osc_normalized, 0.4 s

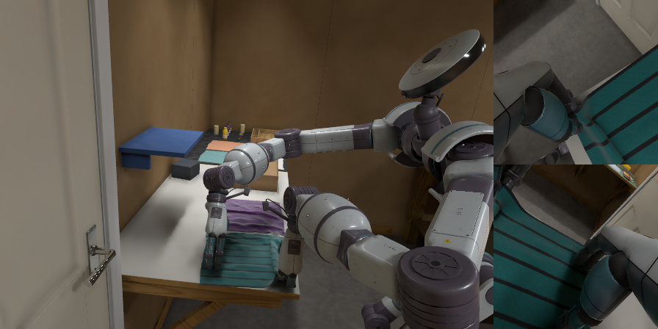R 737 128 865, -1 0 -100, 0 100 0, 94, tips 21 0 154, 30 115 155, 6 115 155. L 522 209 870, 0 -46 -89, -1 -89 46, 0, tips 19 -50 153, 31 -60 154, 5 -63 156. Base. Camera 620 1102 1509, 4 -95 -32, -100 -7 7

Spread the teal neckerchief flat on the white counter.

[0.003, 0.001, -0.047, 0.000, -0.015, -0.014, -0.59, 0.000, 0.000, 0.000, 0.000, 0.000, 0.000, 0.000, 0.000, 0.000, 0.000, 0.000, 0.000, 0.000, 0.000, 0.000, 1.00, 0.000, 0.000, 0.000, 0.000, 0.000, 0.000, 0.000, 0.000, 0.000, 0.000, 0.000, 0.000]
